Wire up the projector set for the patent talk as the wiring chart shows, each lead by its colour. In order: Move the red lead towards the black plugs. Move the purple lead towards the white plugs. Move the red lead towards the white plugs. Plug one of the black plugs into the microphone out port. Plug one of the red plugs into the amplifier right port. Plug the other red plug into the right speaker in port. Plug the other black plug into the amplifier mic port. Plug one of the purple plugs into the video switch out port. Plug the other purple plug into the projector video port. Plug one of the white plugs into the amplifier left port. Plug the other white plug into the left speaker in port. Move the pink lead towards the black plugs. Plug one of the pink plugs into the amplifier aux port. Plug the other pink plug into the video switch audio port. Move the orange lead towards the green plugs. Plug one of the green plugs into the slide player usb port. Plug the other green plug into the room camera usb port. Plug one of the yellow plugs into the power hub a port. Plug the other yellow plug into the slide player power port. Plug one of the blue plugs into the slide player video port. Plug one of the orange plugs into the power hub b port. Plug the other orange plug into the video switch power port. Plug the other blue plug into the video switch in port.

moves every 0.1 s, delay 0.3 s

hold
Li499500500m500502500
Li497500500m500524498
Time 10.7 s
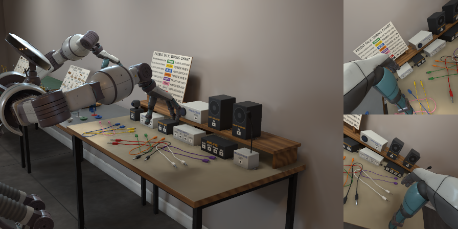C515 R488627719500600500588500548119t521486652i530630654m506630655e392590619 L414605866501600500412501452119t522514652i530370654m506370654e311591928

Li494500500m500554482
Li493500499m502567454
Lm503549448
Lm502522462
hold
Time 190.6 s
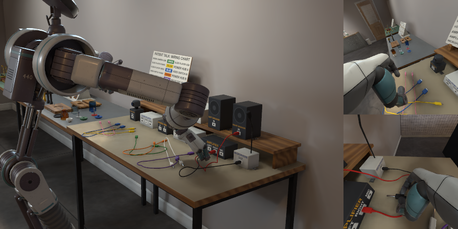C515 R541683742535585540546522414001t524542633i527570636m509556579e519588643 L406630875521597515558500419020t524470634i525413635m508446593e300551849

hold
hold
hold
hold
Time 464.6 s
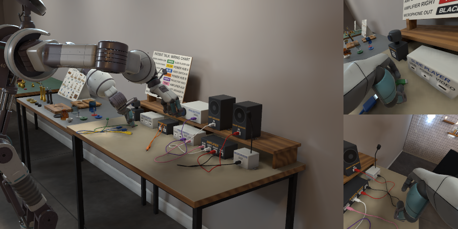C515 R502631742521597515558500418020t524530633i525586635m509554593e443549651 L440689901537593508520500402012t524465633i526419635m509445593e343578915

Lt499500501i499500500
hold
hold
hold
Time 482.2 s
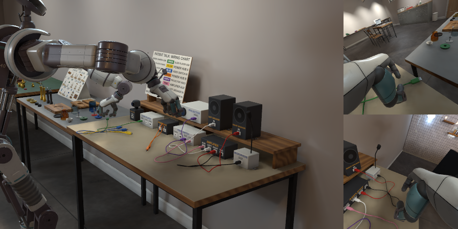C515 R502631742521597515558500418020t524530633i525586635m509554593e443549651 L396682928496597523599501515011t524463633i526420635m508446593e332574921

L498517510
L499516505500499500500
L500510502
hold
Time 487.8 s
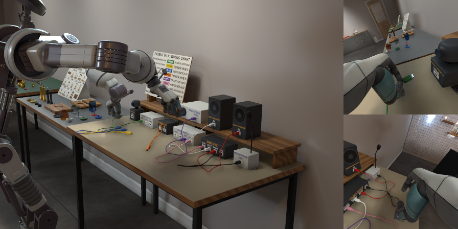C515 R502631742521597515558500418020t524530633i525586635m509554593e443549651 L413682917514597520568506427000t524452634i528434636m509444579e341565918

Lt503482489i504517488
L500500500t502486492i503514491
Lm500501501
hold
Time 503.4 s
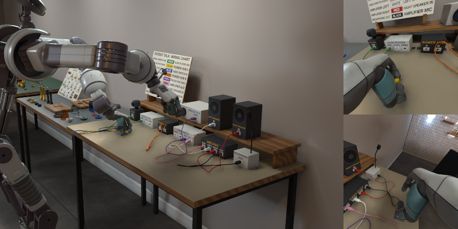C515 R502630742521597515558500418020t524530633i525586635m509554593e443549651 L436690858535593487466500406010t524463632i526420635m508446593e354570910

L500501499t500501502i499500501
L498501497
L495500493
L493500489500502500500
L490500486500504500500
L487500485500506500500
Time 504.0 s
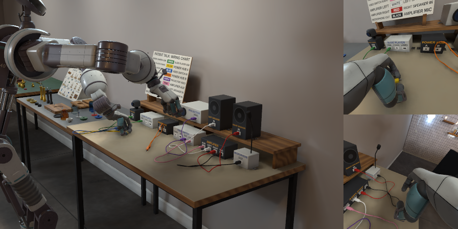C515 R502631742521597515558500418020t524530633i525586635m509554593e443549651 L436689858535593487466500406010t524463633i526420636m508446593e355570910

L485501485500507500500e499498501
L485500486500507500500e497498502
L487496491500507500500t499502500e491498505
L488492496500506500500i500500499e483500510
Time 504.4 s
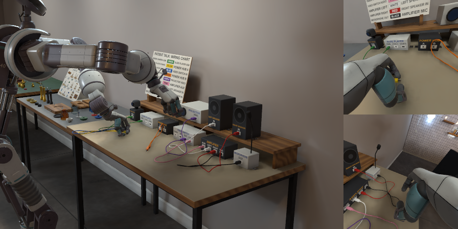C515 R502631742521597515558500418020t524530633i525586635m509554593e443549651 L432689852534593485460500408010t524463634i526420636m508446593e354570910

L490488504499505500500t500500499e475501515
L490488508499504500500e468504518
L489488513499503500500e465504519
L489489513500503499500e478490512
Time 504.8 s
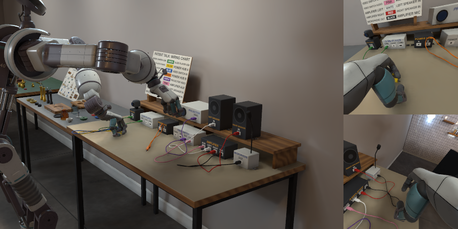C515 R502631742521597515558500418020t524530633i525586635m509554593e443549651 L426687849533593483452500412012t524465634i526420635m508446593e349569913

L489493510e505467501
L492492509500502500500e528446488
L494495507e535446482
L496497506e533456480
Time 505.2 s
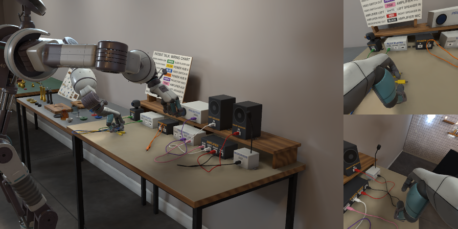C515 R502631743521597515558500418020t524530633i525586635m509554593e443549651 L422683854532593481448500414011t524464633i526420635m508446593e341565918

L498499503e522474485
L499499502
hold
hold
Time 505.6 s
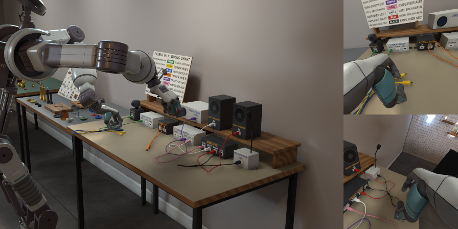C515 R502631742521597515558500418020t524530633i525586635m509554593e444549651 L420681856532593480447500415011t524464633i526420635m508446593e353548911

hold
B499502500
B494507500
B487515500
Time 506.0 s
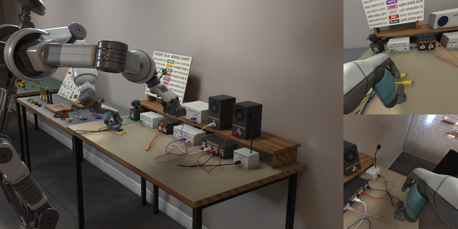C515 R502631743521597515558500418020t524530633i525586635m509554593e443549652 L419681856531593480447500415011t524464633i526420635m508446593e353548911

B479524501
B474530501
B471534501
B471534501
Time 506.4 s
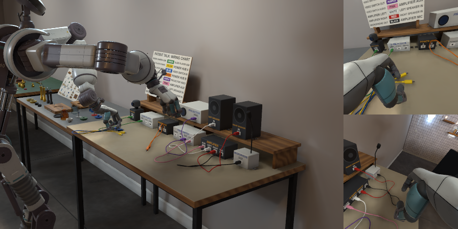C515 R499632743520597515558501418020t524530633i525586635m509554593e437549653 L416681857531593480447499415011t524464633i526420635m508446593e346548913

L501501500 B472532501
B476528501
B481522501
B489514500
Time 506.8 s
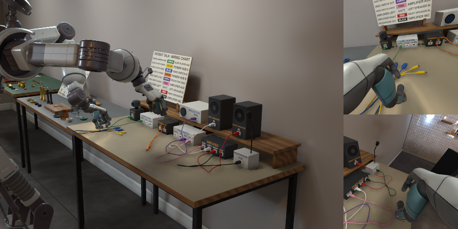C515 R480630749521597515558500419020t524530633i525586635m509554593e420549658 L397681862532593480448500415011t524464633i526420635m508446593e329548917

hold
hold
hold
hold
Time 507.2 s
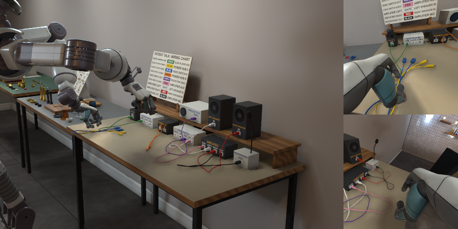C515 R469630751521597515558500419020t524530633i525586635m509554593e412549660 L386680865532593480448500415011t524464633i526420635m508446593e320548919

hold
hold
hold
hold
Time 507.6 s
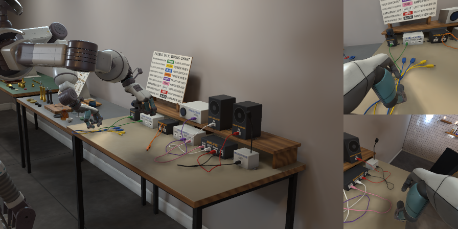C515 R471631751520597515558500419020t524530633i525586635m509554593e413549660 L388681864531593480448500415011t524464633i526420635m508446593e321548919

hold
hold
R498501504500502500500t500501500i500499500 L500495500e495499503
R495503509500504500500t500504500i500496500 L499488500e488498507
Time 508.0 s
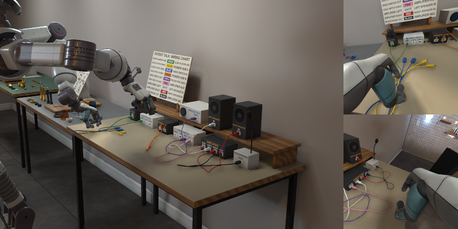C515 R470631751521597515558500419020t524530633i525586635m509554593e412549660 L387681865531593480448500415011t524464633i526420635m508446593e321548919

R491507519500508499500t500505500i500495500 L498476503500499500500e475498515
R487511528500512499500i501495500 L495468507500497500500e461500522
R483514538500516499500 L486469520500493501500e444509529
R481514544500518499500 L477473532500489501500e431519531
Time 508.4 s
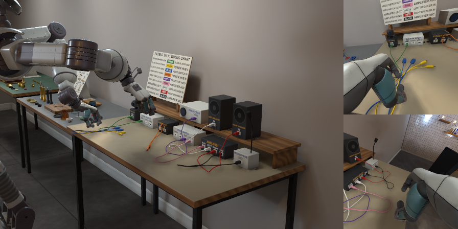C515 R470631753521597515555500417017t524532633i525584635m509554593e416547665 L387678864531593481448500415011t524464633i526420635m508446593e316547922

R478518547500519499500t500501500 L469481540500486501500e424529529
R479518548500520499500t500499499i500498499 L468482542500485501500e425529523
R479516548501521499500t501505497i501492497m500500498 L468481543501484501500e436515515
R479519546500521499500t500501500i499500500m500500501 L468483541501484501500e448500510
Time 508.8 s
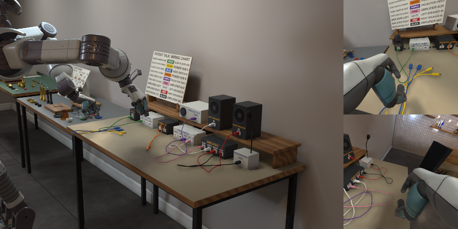C515 R463638767526596510535500407012t524535633i526580635m509554593e428546688 L381666873532594484458499409011t524464633i526420635m508446593e292553933

R480518545500520499500t500503499i500498499m500500499 L470482541501485501500e455490506
R480519546500520500500t499499502i499504502m500500501e509509566 L469483541500485502500e457489504
R479518547500520499500t500499501e505504566 L469483542500484502500e458490502
R479516548500520499500e502507564 L469482542501484502500e454498501
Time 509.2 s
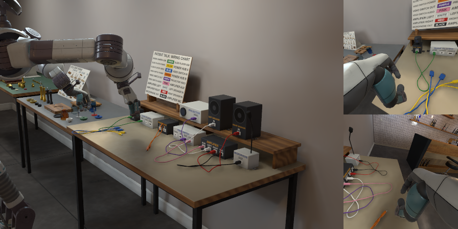C515 R455644786530595502507500400008t525537632i526577634m509554592e436550715 L369658891534594492478500402011t524464633i526420635m508446593e269555938

R479517547500520499500t500499500e499513559 L469482542501484502500e452505499
R480519546500520499500i500501500e495509560 L468484541500485502500e454504498
R481517546500520499500e492508558 L470482541500485502500
R481516546500520499500e490514553 L470481542500484502500
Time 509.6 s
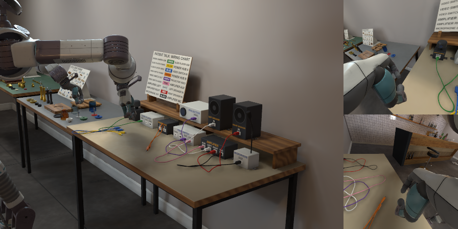C515 R447651804531595493479500402010t524537633i526579635m509554593e437554741 L356651908532595499499500400011t524464633i526420635m508446593e250554939

R480519545500520499500e489523547 L470482541500484502500
R480519546500520499500 L470483541500484502500
R480517546500520499500 L470482541500485502500
R480517546500519499500 L470482542500485502500
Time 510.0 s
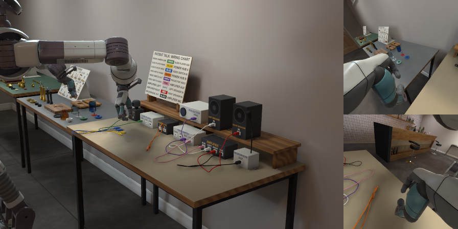C515 R439658822529594484452500412011t524536633i526580635m509554593e433559763 L344644925530595505521499402011t524464633i526420635m508446593e233552937

R480518545500519499500 L470482542500485502500
R481518546500520499500 L471482541500485502500
R482519545500520499500 L474484536500486502500e482497494
R482521543500519499500 L479488530500489502500e487498495
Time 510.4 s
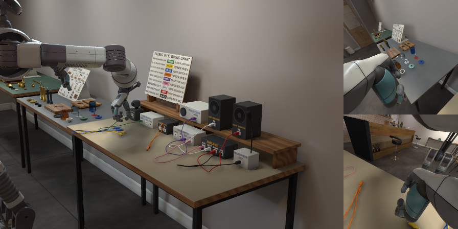C515 R431665841525593475430500428011t524536633i526580635m509554593e427570781 L331637941526596510541499409011t524464633i526420635m508446593e220553933

R486524533500515499500 L485491521501492501500e492498497
R492526522500511499500 L490495513500495501500
R497527508500506499500 L495499505
R502516501 L500497502
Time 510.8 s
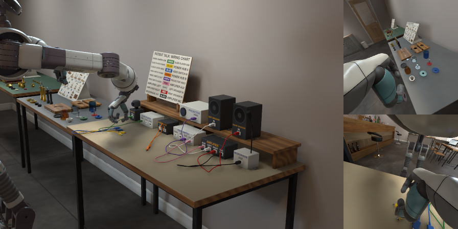C515 R423673858518593467413499450011t524536633i526580635m509554593e416580797 L321631956522597514556499417011t524464633i526420635m508446593e214552931

R503507498
hold
hold
hold
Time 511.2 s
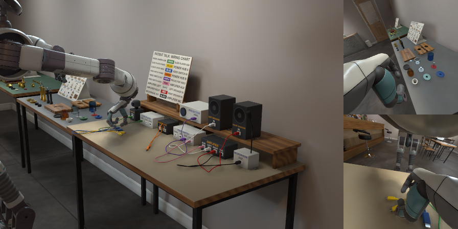C515 R422681862516593466410500457011t524536633i526580635m509554593e412586800 L320630958521597515558500419011t524464633i526420635m508446593e213552931

hold
hold
R501501497
R502503494500501500500
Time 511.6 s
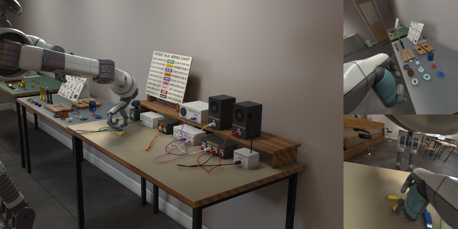C515 R422682862517593466410500457011t524536633i526580635m509554593e413586800 L320630958521597515558500419011t524464633i526420635m508446593e213552931

R504507488
R506510484500501501500
R506515485500501501500
R504517489
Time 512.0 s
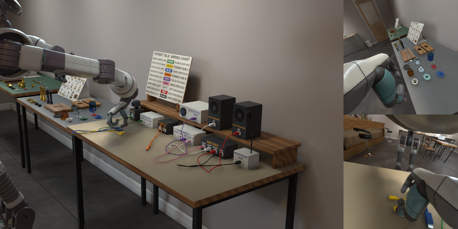C515 R422683860516593466409500458011t524536633i526580635m509554593e414587797 L320630958521597515558500419011t524464633i526420635m508446593e213552931

R501516495
R501510498
R500507500
hold
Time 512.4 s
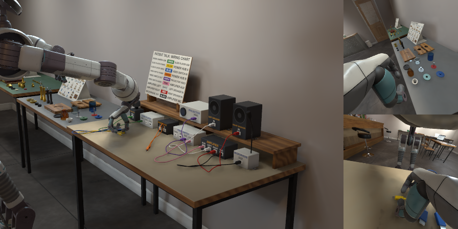C515 R424688855515593466409500459010t525537633i526580635m509554593e415590794 L320630958521597515558500419011t524464633i526420635m508446593e213552931

R500502501500500500500
Rt498499501
hold
R500501500500499500500
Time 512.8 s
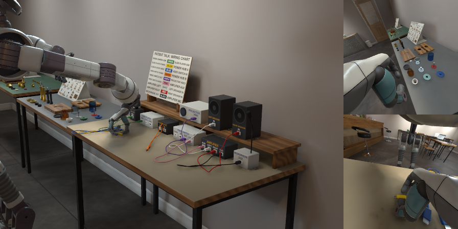C515 R424690854515593466409500459010t525537633i526580635m509554593e415591795 L320630958521597515558500419011t524464633i526420635m508446593e213552931

R500501501500497500500
R500500501500494500500t497499501
R500499501499489500500
R500498501499488500500
R500499502500489501500
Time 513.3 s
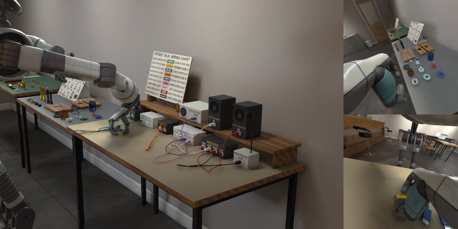C515 R424690855517593467410500455010t525537633i526580635m509554593e415590795 L320630958521597515558500419011t524464633i526420635m508446593e213552931

R500500501500493500500t499499501
hold
R500500500
Rt501500500
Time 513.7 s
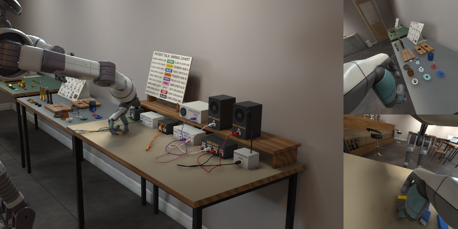C515 R425689855521593469418500443011t523536634i526580635m509554593e414589797 L320630958521597515558500419011t524464633i526420635m508446593e213552931

Rt501500500
hold
R500500501500498500500
R500499501500496500500t501501499
R499499503500494500500
R499500504500492500500
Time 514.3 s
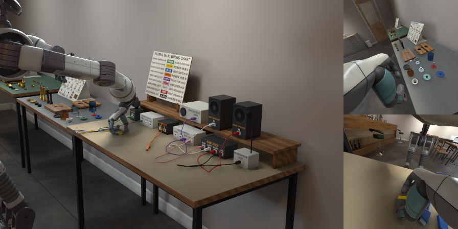C515 R425689855522593469418500443011t523536634i526580635m509554593e414589797 L320630958521597515558500419011t524464633i526420635m508446593e213552931

R498501504500492500500
R499501503500494500500
hold
Rt499500500
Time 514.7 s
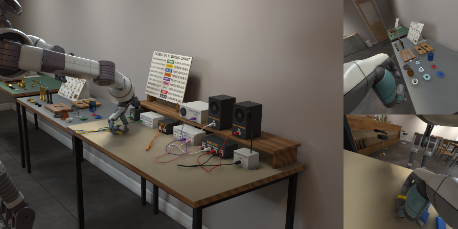C515 R425689856524593472424500436010t525536633i526580635m509554593e413588799 L320630958521597515558500419011t524464633i526420635m508446593e213552931

hold
hold
Rt499499501
Rt499502500i500496500
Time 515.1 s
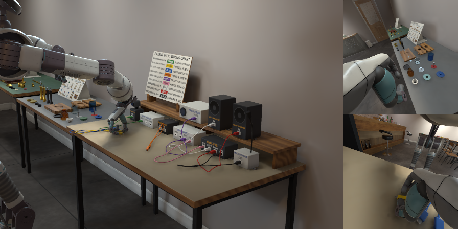C515 R424689857525593473426500433010t525537633i526580635m509554593e413588799 L320630958521597515558500419011t524464633i526420635m508446593e213552931

Rt499504500i500495500
Ri501495500
Rt500503500i501495500
Rt500503500i501495500
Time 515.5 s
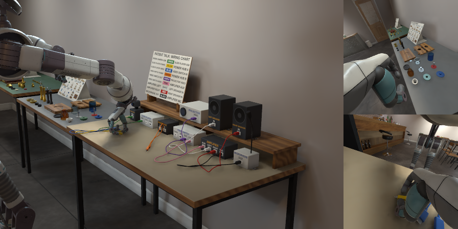C515 R424689857525593473426500433008t524538633i526577635m509554593e413588799 L320630958521597515558500419011t524464633i526420635m508446593e213552931

R499500500i500495500
Rt499504500i500495500
Rt500499500i500499500
Rt501509495i502491495m500500498
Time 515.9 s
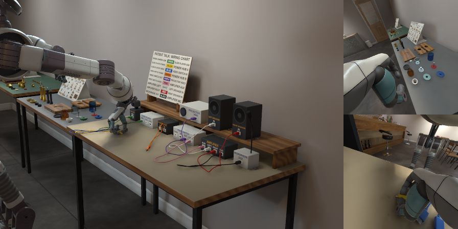C515 R424689857525593473426500433002t525541633i527572636m509554593e413588799 L320630958521597515558500419011t524464633i526420635m508446593e213552931

Rt502519489i504483488m500499496
Rt502518491i503484490
Rt501514494i502487493m500500496
Rt501513495i502488494m500500496
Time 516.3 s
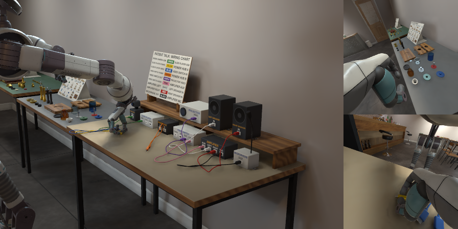C515 R424689857525593473426500433000t525542632i527569635m509554591e413588799 L320630958521597515558500419011t524464633i526420635m508446593e213552931

Rm500500496
Rm500500496
R500501500m500500496
Rm500500496
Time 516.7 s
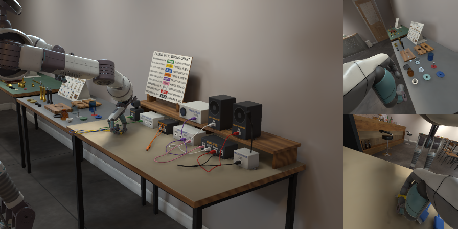C515 R424689857525593473426500433000t524543633i527570636m509554586e413588799 L320630958521597515558500419011t524464633i526420635m508446593e213552931

Rm500500496
Rt502514494i503486492m500501497
Rt502517492i503484490
R500498500t503519490i504481488m500502499
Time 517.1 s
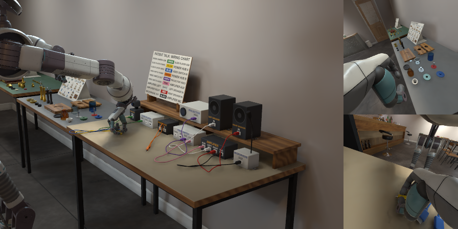C515 R424689857525593473426500433000t524543633i527570636m509554581e413588799 L320630958521597515558500419011t524464633i526420635m508446593e213552931

R500493501t501515492i501484490m500502498
R500485501500499500500t501512494i500488492e503487501
R502475502500496500500e505480500
R508471501500490500500m500499501e507477499
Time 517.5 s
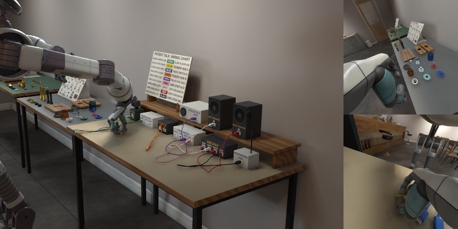C515 R424688857525593473426500433000t524543633i528570636m509556578e413587799 L320630958521597515558500419011t524464633i526420635m508446593e213552931

R517475499500483501500
R524483496499477501500
R529487495500474500500t503513494i503486492
R529491494500472500500t503516492i503483490
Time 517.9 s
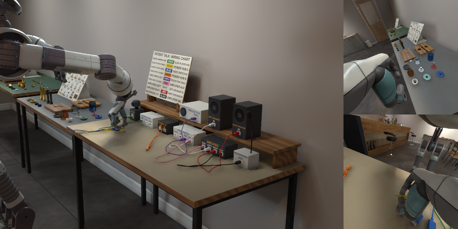C515 R427679857528593476435500424000t524543633i527570636m509556578e416579798 L319630958521597515558500419011t524464633i526420635m508446593e213552931

R530494494500472500500t503519490i504481488
R530496495500472499500t503522488i503479486
R530500494500473499500t504524486i503477483
R531502494500473499500t505526484i505475481
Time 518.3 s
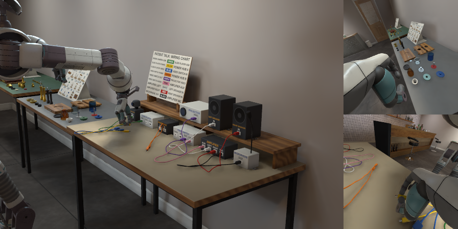C515 R439675856534593488468500405000t525543633i530569636m509556578e419571795 L320630958521597515558500419011t524464633i526420635m508446593e213552931

R531505494500472500500e513496477
R531508494500473500500e514499474
R531512495501474500500
R530514498501477499500
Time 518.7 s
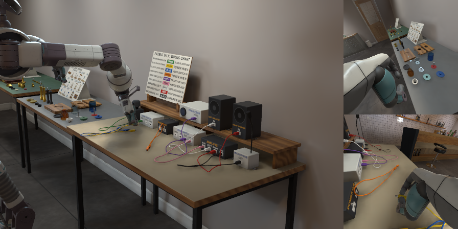C515 R452675854537593502506500400000t523543633i527569636m509556578e423566789 L320630958521597515558500419011t524464633i526420635m508446593e213552931

R528515501501482499500e505505488
R520516503500488500500e502514491
R513514503e500518494
R506509503e499514497
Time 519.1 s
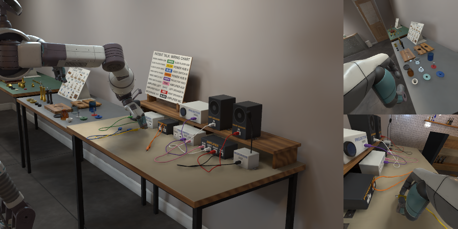C515 R463680853534593513537500407000t523543633i527569636m509556578e427567782 L320630958521597515558500419011t524464633i526420635m508446593e213552931

R502505502501500499500t506525485i506476482
Rt505522488i505479485m500501498
R500501500t505518491i504482489m500501497
Rt504514493i503486491
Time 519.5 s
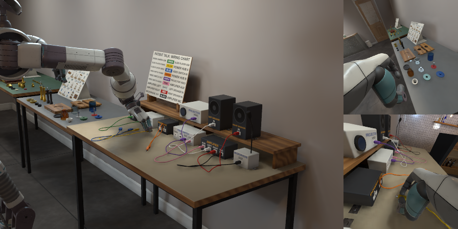C515 R467684855533593515541500409000t524543633i527569636m509556578e427572780 L320630958521597515558500419011t524464633i526420635m508446593e213552931

Rt504512494i503488492m500500499
Rm500500501
hold
hold
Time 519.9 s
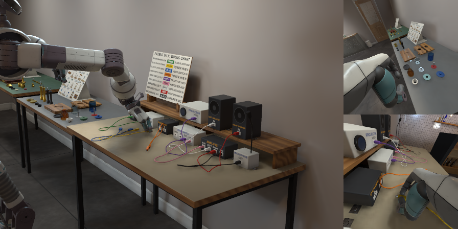C515 R467685855534593515541500409000t525543633i528569636m509557576e427572780 L320630958521597515558500419011t524464633i526420635m508446593e213552931

R501500501t501512494m500499502
R503499503500499501500
R506499506499497501500
R509499509498496502500
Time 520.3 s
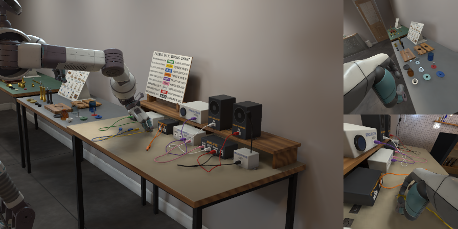C515 R467685855534593515541500409000t526543633i530569635m509556577e427572780 L320630958521597515558500419011t524464633i526420635m508446593e213552931

R513499512498495502500
R515499514498495502500
R516499514499496501500
R516499514499497501500i500488493
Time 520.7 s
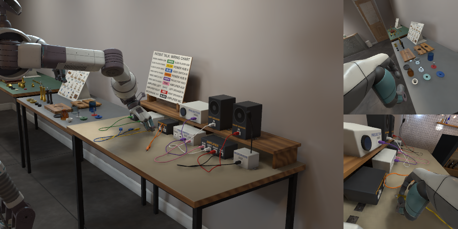C515 R470684858530594515546499411000t526543633i530569635m509556578e425573782 L320630958521597515558500419011t524464633i526420635m508446593e213552931

R516499511
R513499510e496509505
R509500506t503516493i503486491e498511501
R506501503t502513494i502488493e499510499
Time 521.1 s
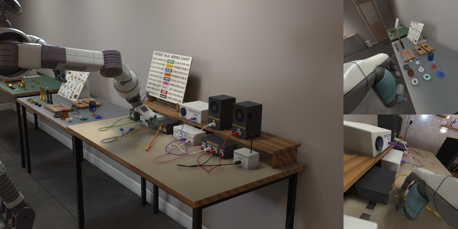C515 R477684863528595514549499413000t525542633i527569635m509556578e423575787 L320630958521597515558500419011t524464633i526420635m508446593e213552931

Re499505498
hold
hold
Rt503514494i503487492
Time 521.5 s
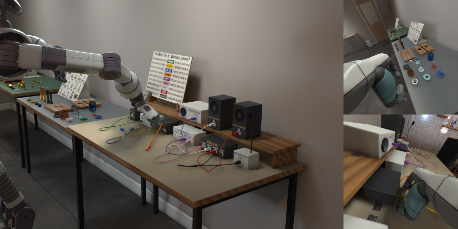C515 R480684865528595515550499413000t525542633i527569636m509556578e422578787 L320630958521597515558500419011t524464633i526420635m508446593e213552931

hold
Rt502513494i502488493
Rt501515493i502485492
Ri502486492
